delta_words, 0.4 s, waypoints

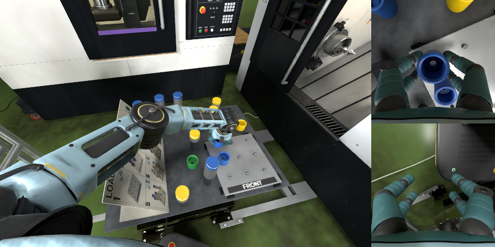R 233 999 -115, 0 100 0, -96 0 30, 63, tips 19 -40 131, 19 40 131, -19 40 131, -19 -40 131. L 165 617 430, 5 96 26, 98 -1 -18, 33, tips 19 24 130, 19 -25 130, -19 -28 131, -19 28 131. Base. Head 17 49. Camera 1507, 0 75 66, 100 0 0

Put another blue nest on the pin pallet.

R up 1 close 1t500501500i500500500m500500500r500500500 L left 2 away 1 tipaway 0 close 15t500489497i501520493m501524492r501476492 B500500500
